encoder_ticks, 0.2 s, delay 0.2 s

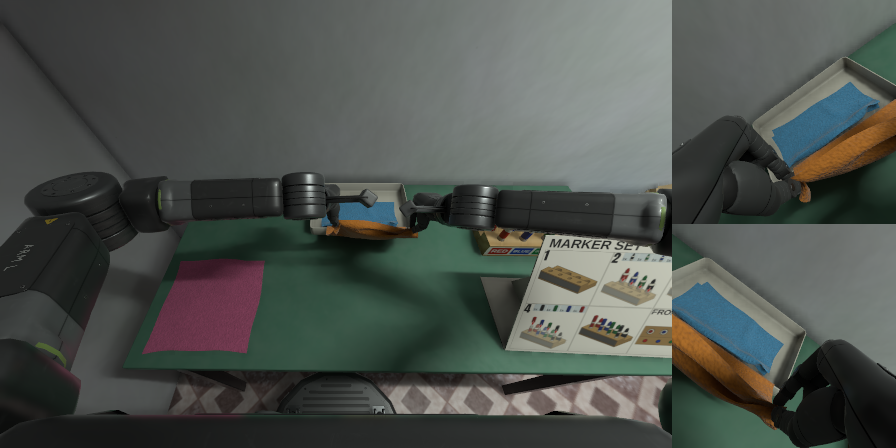R joints 88 54 -111 117 38 -54 83, 463 -196 160, 1 7 -100, 100 5 2, 0, tips 13 40 123, 16 53 124, 7 45 63, -10 43 56, -22 42 51. L joints 76 26 -91 109 38 -75 87, 461 3 187, 1 -12 -99, -100 8 -2, 0, tips 18 -42 125, 16 -52 126, 6 -45 63, -10 -43 56, -22 -42 51. Torso joints 392. Base. Head 0 52. Camera 68 -1 677, 61 0 -79, 0 -100 0
3047,2664,784,3376,2483,1429,2992,0,13,40,123,16,53,124,7,45,63,-10,43,56,-22,42,51,2908,2346,1008,3294,2477,1189,3040,0,18,-42,125,16,-52,126,6,-45,63,-10,-43,56,-22,-42,51,392,0,0,2048,2049,2639

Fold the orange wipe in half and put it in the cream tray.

3015,2668,754,3396,2450,1432,3027,0,16,54,118,18,40,119,7,45,63,-10,43,56,-21,41,51,2872,2348,979,3323,2452,1183,3079,0,17,-61,117,21,-33,117,6,-45,62,-10,-43,56,-21,-41,51,392,0,0,2048,2049,2639
